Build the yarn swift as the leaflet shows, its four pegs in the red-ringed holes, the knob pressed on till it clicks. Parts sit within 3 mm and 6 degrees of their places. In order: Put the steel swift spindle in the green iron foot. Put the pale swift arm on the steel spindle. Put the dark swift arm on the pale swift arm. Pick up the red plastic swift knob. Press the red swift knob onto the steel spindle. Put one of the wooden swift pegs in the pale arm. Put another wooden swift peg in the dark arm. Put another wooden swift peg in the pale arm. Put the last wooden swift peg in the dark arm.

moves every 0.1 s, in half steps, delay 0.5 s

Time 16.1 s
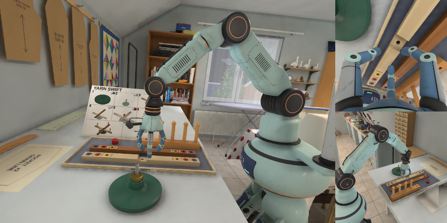C513 R487575399500600500497500600053t500465647i530517646m470517647e553457411

Ri514508499m485509498
Ri511506499m488507499
Ri508505499m491505499
Ri507504499m493504499
Ri506503499
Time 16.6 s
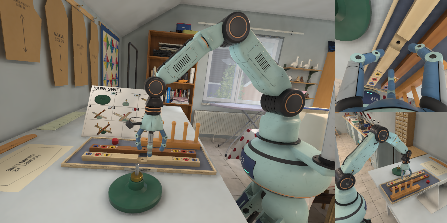C513 R487575399500600500497500600072t500474647i546527648m454527649e553457411

hold
hold
R499522498
R498542496
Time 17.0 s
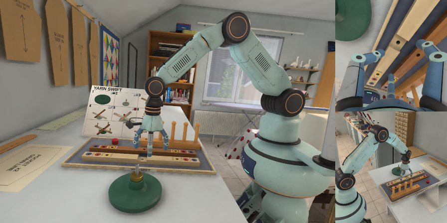C513 R487575399500600500497500600095t500475647i560535647m438536647e553457411

R498544496
R500534500
R501518502
R501506502
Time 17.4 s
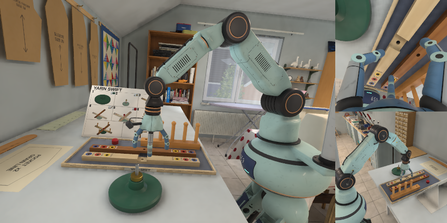C513 R487575399500600500497500600102t500475647i566538646m434538647e553457411

hold
hold
Rt500514500i492496501m507496501
Rt500520495
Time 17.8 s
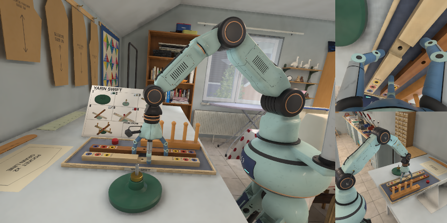C513 R487583398500600500497500600102t500475647i566538646m434538646e550462410

Rt500521493m507496501
Rt500525486i494497500m506496500
Rt500525484i494494500m505494500
Rt500524483i494491500m505492500
Rt500520485i494484501m505488501
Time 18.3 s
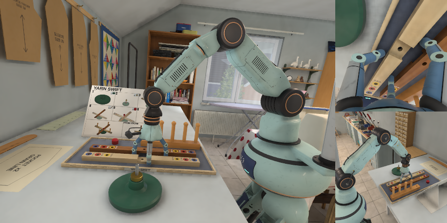C513 R487584398500600500497500600099t500478647i565537646m435537647e549462410

Ri494480502m506486502
Rt500518487
hold
hold
